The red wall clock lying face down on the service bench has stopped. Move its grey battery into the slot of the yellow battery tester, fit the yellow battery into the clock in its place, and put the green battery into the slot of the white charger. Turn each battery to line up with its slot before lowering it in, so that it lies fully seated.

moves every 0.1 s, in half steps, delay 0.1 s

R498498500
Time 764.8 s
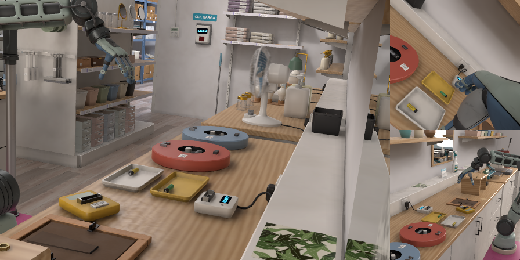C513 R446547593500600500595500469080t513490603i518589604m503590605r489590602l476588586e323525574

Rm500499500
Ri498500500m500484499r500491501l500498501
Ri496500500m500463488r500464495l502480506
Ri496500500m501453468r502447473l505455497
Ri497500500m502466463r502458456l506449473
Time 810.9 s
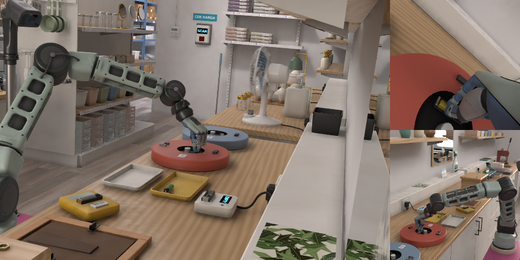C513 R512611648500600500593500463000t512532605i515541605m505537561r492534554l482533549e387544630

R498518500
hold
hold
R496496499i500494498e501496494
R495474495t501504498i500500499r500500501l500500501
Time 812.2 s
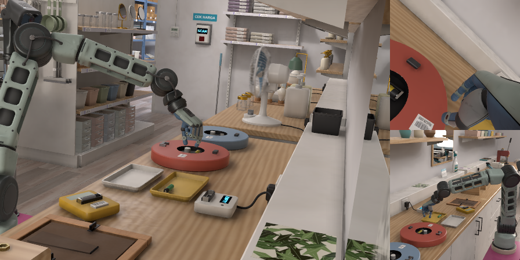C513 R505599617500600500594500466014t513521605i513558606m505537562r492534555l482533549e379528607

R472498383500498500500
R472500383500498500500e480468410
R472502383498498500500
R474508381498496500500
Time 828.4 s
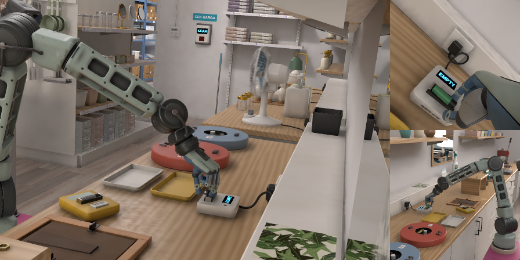C513 R516609534500600500596500472008t513525604i513555605m505536562r492534556l482533550e395521531

hold
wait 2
R500496502500510500500t500504500i500496500
R505496503500518500500
R505496505498518500500t500504500
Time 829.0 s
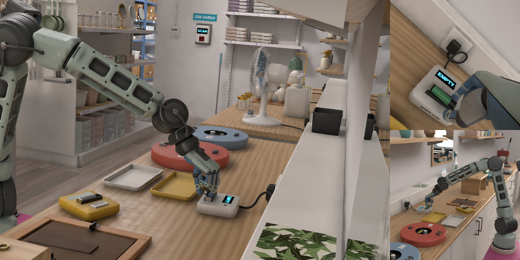C513 R517609534500600500595500468005t513526605i513553605m505536562r492534556l482533550e395521532

R503496503498514500500t500504500i501496500
R500496502500508500500t500502500i500501500
Rt501505498i501495498m500500499r500500499
Rt501509497i501491497m500500497r500500497l501500498
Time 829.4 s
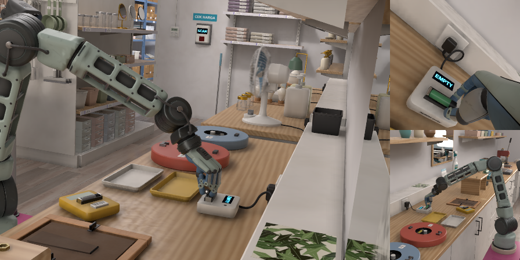C513 R517609534500600500591500459003t513529605i513552605m505536562r492534556l482533550e397521534

Rt500504498i500494498
Rt500504499m500500497l501500498
Rm500500497r500500498l500500498
R498498500500496500500t501505499r500500498l500500498
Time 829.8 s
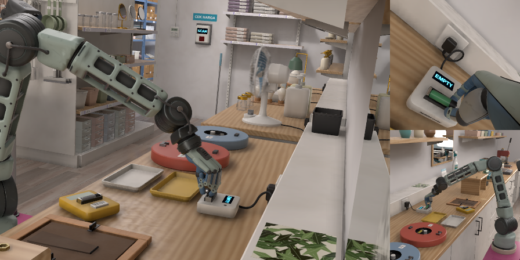C513 R517609534500600500591500460001t513529604i513550605m505537559r492534553l483533548e397521534

R500498500500490500500t501506498i501495499m500500497r500500498l500500498
R504498499500484500500r500500498
R506496499500482500500t500506498m500500498l500501498
R504496499500482500500t500506498i501493498m500501498r500501498
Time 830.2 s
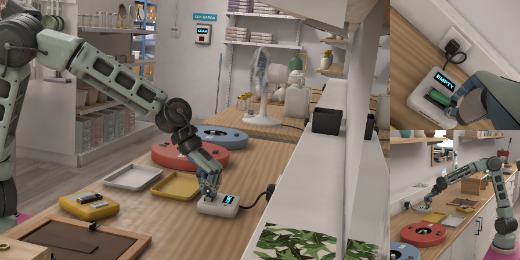C513 R518609534500600500595500468001t513530604i513551605m505537556r492534550l482533546e397522532

R502496502500482498500
R502496502500486498500t501506498l500501499
R502498500500492500500t501507498i501493498m500500499r499501499
R500498500l500501499
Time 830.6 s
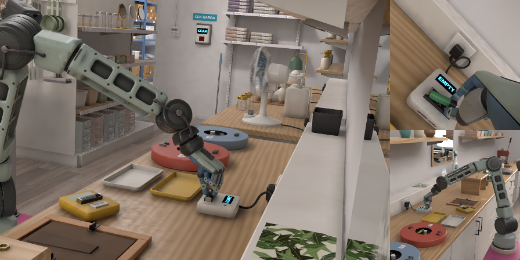C513 R519609533500600500598500479001t513530604i513550605m505538554r492535549l482534544e397523528

Ri501492497m500500499r500501499
Rt501508498r500501499
hold
Rt501509497
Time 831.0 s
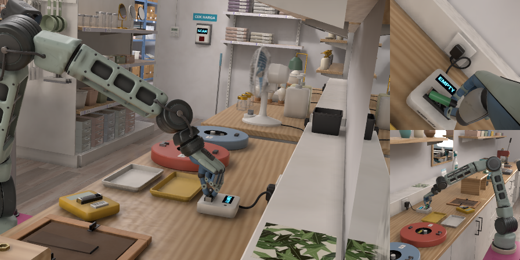C513 R519609533500600500598500480000t513534603i514546603m505538553r492536547l482535543e397523527

R498500502504502499500
R497502503508504498500t499497502i499504503m500499509r500498508l501498507
R496502501508504498500t499498502i499502502
R498500500508502498500t499500501i500499501
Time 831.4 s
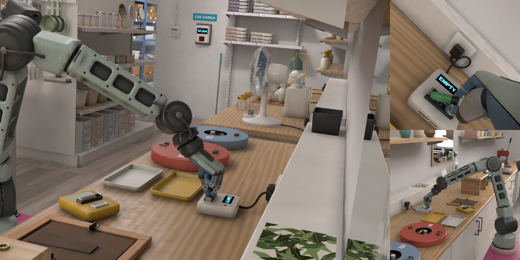C513 R519609534501600504597500478000t513533604i514547605m505536560r492534553l482533548e397523527

R498502500506502499500t500503500i501496500
Rm500500501
Rt500502499i500499499
R497502503500500500500t501507497i501494497m500500499r500500499l500500499
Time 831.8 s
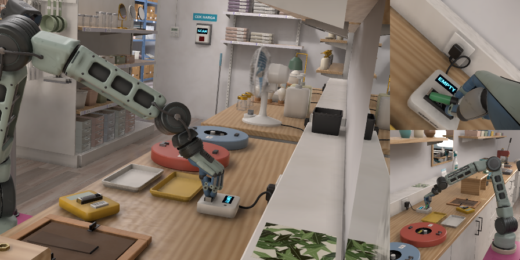C513 R519609534502600507597500477000t513534605i514546606m505536562r492534555l482533550e396523526

Rt501512495i502489495m500500497r500500497l500500498
Rt501512495i502488495
Rt501509497i501491497m500500497l501500498
Rt501504499i500495499m500500497r500500498l501500498
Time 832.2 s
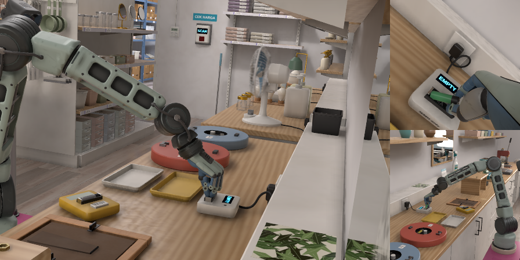C513 R519610534502600507597500477000t512536603i514544605m505537559r492534553l482533548e396523526

Rt501502499i501497499m500500499r500500499l500500499
Rt500500499i500500499m500500502r500500501l499500501
Rt500499500i500501500m500500502l500500501
Rt500497500i500502500l500500501
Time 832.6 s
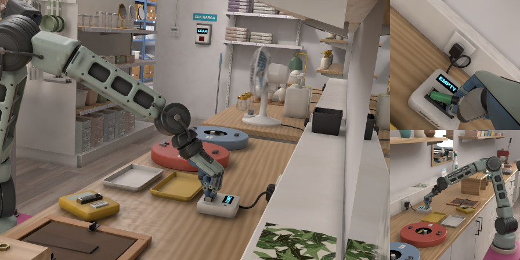C513 R519610534502600507597500477000t512536603i514545605m505537559r492534552l482533548e396523526

Rt500496500i500503500
hold
Rt500496501i500503500
Ri499503500
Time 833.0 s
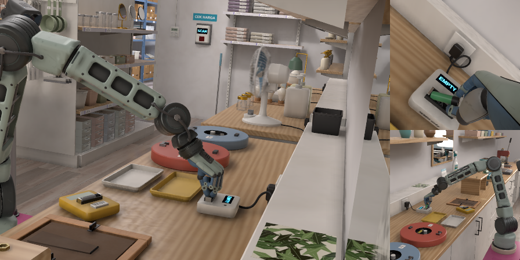C513 R519610534502600507597500477000t512534602i514546604m505537560r492534553l482533548e396523526

Rt500496502i499504501
R498498502t500495502
R499498504
R500500508t500494501
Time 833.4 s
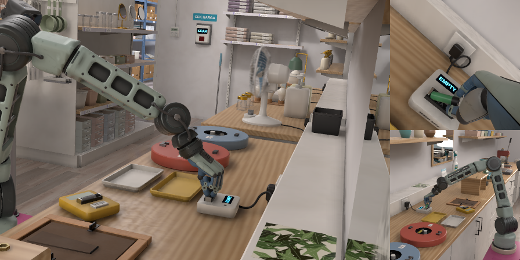C513 R519610534502600507597500477000t512533603i514548604m505537560r492534553l482533548e396523526

R500500508i500503501
hold
Rt500501500
Rt500503499
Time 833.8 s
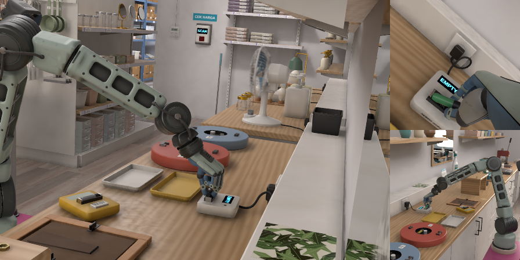C513 R519610535502600507597500477002t512528604i514549605m505537560r492534553l482533548e397523527

hold
Ri500502500
Rt500502500
Rt501498500i500505500
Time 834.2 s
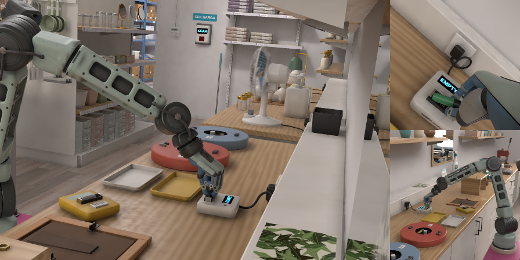C513 R519610535502600507597500477000t512531603i514550605m505537560r492534553l482533548e397523527

R498500502t501493501i499508501m500500502r500500501l500500501
Rt501491501i499509501r500500502
Ri499504501
Rt500497500i500499500m500500501l501500501
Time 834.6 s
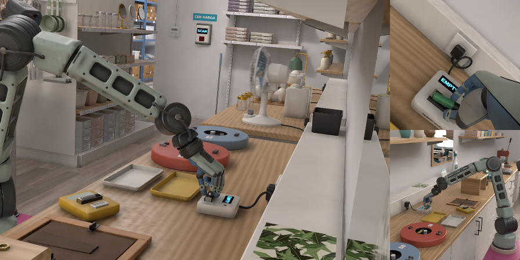C513 R519610535502600507597500477010t513524604i513558605m505537561r492534554l482533549e397523527

R498494500i500498500r500500501
R498490500
R500480502494502501500
R503470505486504503500
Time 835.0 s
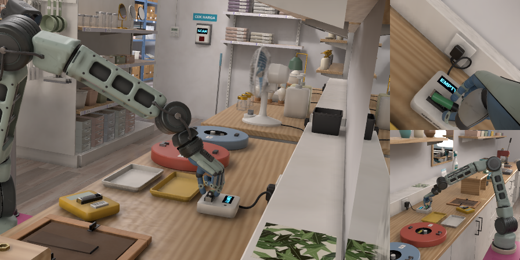C513 R519609535501600506597500476011t513523604i513556605m505537562r492534555l482533550e397523527

R503474505488504503500
hold
R498496500
hold
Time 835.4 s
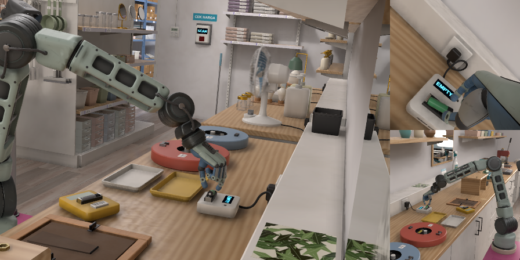C513 R520605535500600500597500474011t513523604i513556605m505537562r492534555l482533550e397522530

Rt500501501i500497500
Rt500503501i500495500
R498498502t500504500i500495500
Rt499506500i500494500
Rt499505500i500494500
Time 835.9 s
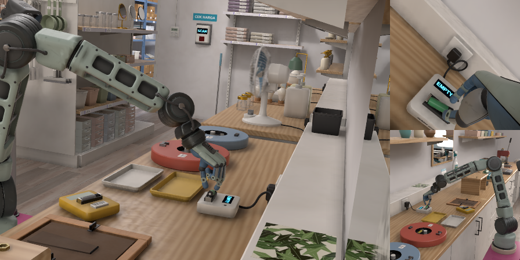C513 R520605535500600500597500474006t513526605i513551606m505537562r492534555l482533550e397522530

Rt500505500i501494500
Rt500505500i501494500
Rt500505500i501495500
Rt500505500
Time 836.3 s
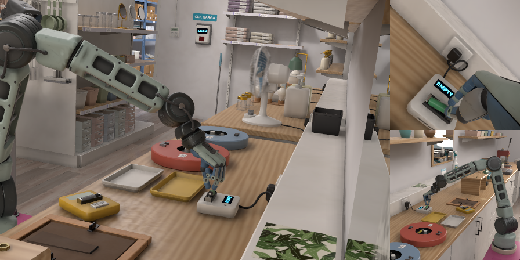C513 R520605535500600500597500474000t513532605i514545606m505537562r492534555l482533550e397522530

Rt501506498i501494498
R498500502t501511496i501490496m500500497r500500497l500500498
R498502502t500505498i500497499
R498504500t500504499i500500501m500500498r500500498
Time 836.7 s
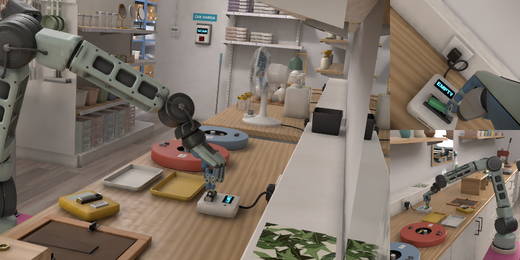C513 R520606536500600500597500474000t512533605i514540605m505537560r492534554l482533549e397522530

R498508500t501504499m500500501r500500501l500500501
R498512502t501507498i501496498m500500501r500500501l500500501
R498516502t501509497i502491496m500500499r500500499l500500499
R496520501t502510497i502489496m500500499
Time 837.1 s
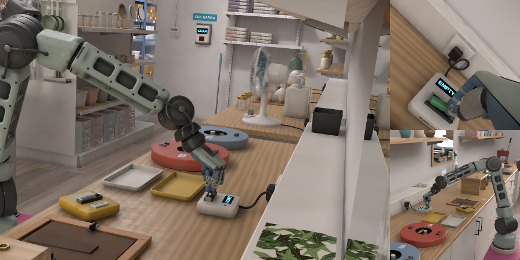C513 R520607535500600500597500474000t512534605i514543605m505537560r492534554l482533549e397522530

R497520503
R499518504
R499518504e508504490
R497520503
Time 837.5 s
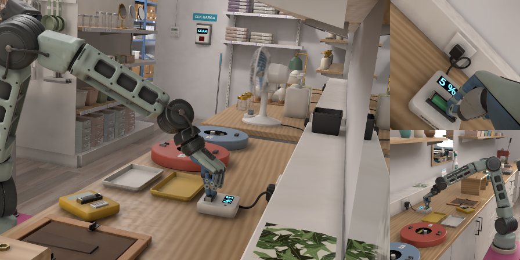C513 R520609535500600500597499474000t511534605i515542605m505537559r492534552l482533547e398522530

hold
hold
R497502503t503508498i501492497
R497480503t502495501i499506501m500500501r500500501l500500501
R497450503t501476501i497525502m500500502r500500502
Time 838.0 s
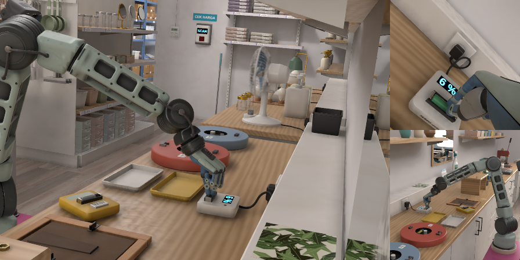C513 R520609535500600500597500474000t511535605i515542605m505537559r492534552l482533547e398523530

R492422502t501469500i497533500m500500503l500500501
R482406504i498527499r500500502l500500501
R470402505l500500501
R452420507t500495499l500500501
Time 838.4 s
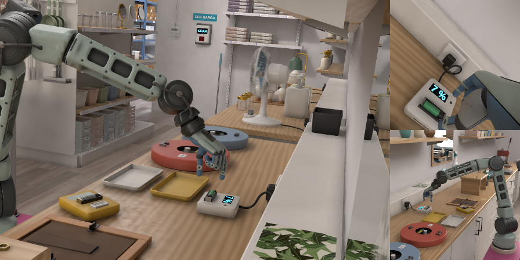C513 R518595536500600500597500474034t512507606i512572606m505537562r492534554l482533548e392520533

R441446509
R446480508l501500501
R462506506
R478510503
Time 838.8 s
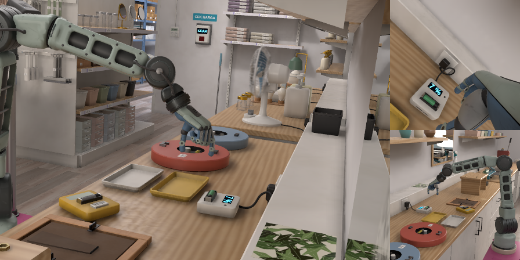C513 R508583537500600500597500474041t512503605i512577606m505537562r492534555l482533549e379516547

hold
hold
hold
hold
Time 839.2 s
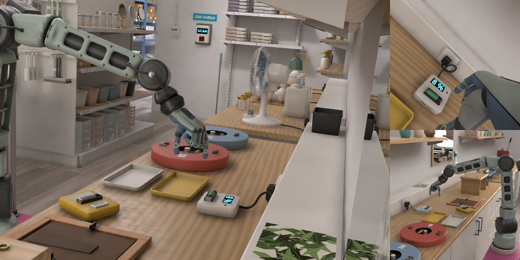C513 R505585537500600500597500474042t512502605i512577606m505537562r492534555l482533550e377516552

hold
hold
hold
hold
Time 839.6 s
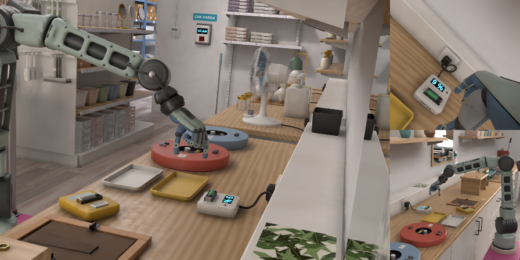C513 R505584537500600500597500474042t512502605i512577606m505537562r492534555l482533550e378516552

hold
hold
hold
hold
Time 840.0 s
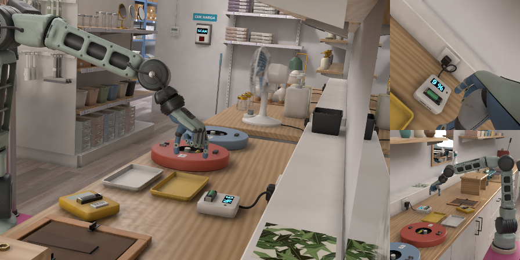C513 R505584537500600500597500474042t512502605i512577606m505537562r492534555l482533550e378516552

done
